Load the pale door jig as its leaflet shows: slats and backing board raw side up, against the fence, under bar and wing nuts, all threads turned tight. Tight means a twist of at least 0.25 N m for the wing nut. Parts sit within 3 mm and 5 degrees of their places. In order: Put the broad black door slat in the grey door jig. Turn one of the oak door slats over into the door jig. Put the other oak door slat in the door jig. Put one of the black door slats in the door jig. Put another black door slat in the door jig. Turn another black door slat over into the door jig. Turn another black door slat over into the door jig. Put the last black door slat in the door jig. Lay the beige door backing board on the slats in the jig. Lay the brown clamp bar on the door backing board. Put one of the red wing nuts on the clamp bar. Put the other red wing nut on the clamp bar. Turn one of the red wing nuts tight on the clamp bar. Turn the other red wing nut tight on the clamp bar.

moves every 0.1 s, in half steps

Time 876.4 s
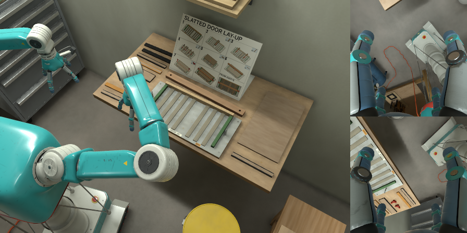C557 R464713400500600500404500528126t500427623i572500623m500572623r428500623e486675332 L379727453500600499596500472126t500573623i573500623m500427623r427500623e308687456

R499498497 L499498497
R498502499 L499502497
R500514500e503522503 L500514500e500514500
R500530500e505542504 L500530500e499530502
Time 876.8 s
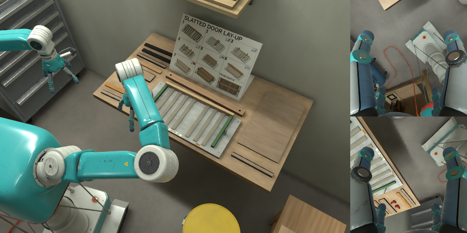C557 R464716400500600500404500528126t500427623i572500623m500572623r428500623e486676332 L379730453500600499596500472126t500573623i573500623m500427623r427500623e308688457

R501544498e504552502 L500544500e498542504
R501550498e504552502 L500550500e498544504
R499550497e504552502 L498552499e499548506
R498542499e503548503 L499542497e500544504
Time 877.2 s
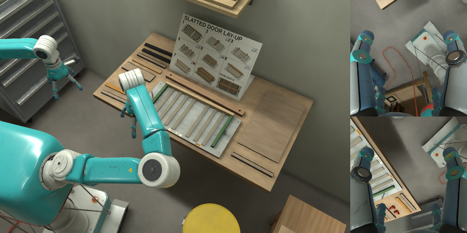C557 R464727400500600500404500528126t500427623i572500623m500572623r428500623e487688332 L379742453500600499596500472126t500573623i573500623m500427623r427500623e308698458

R500538500e501546503 L501538498e500542504
R501538498e501546503 L501538498e500542504
R499540497e502546501 L499540497e500542504
R499542497e502546501 L498540499e499542506
